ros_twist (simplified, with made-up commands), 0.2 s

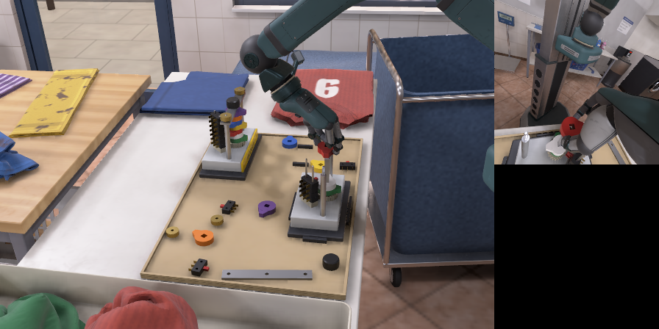R 287 -366 176, -30 -8 -95, -23 97 -1, 22, tips 15 20 124, 15 71 125, 6 45 66. Base. Camera 932 547 805, -38 -77 -52, -88 48 -5

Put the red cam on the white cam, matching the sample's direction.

twist: {linear: {x: 0.000, y: 0.000, z: -0.080}, angular: {x: -0.01, y: 0.01, z: -0.01}}
gripper: {position: 0.007}
thumb: {thumb_x: 0.000, thumb_y: 0.000, thumb_z: 0.000}
index: {index_x: 0.000, index_y: 0.000, index_z: 0.000}
middle: {middle_x: 0.000, middle_y: 0.000, middle_z: 0.000}
cmd_vel: {linear: {x: 0.000, y: 0.000}, angular: {z: 0.00}}
